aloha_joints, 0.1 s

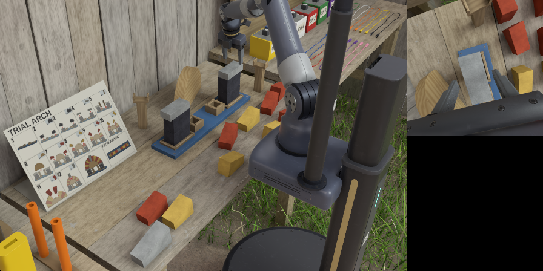R joints 31 53 63 -9 60 -117, 545 -325 216, 0 -17 -99, -100 -1 0, 66. Torso joints 528. Base. Camera -467 1276 1197, 47 -65 -59, -81 -59 1
[0.538, 0.919, 1.093, -0.163, 1.043, -2.046, 0.60, 0.528, 0.000, 0.000, 0.000]

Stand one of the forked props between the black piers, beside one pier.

[0.615, 0.950, 1.004, -0.116, 1.113, -2.178, 0.73, 0.528, 0.000, 0.000, 0.000]
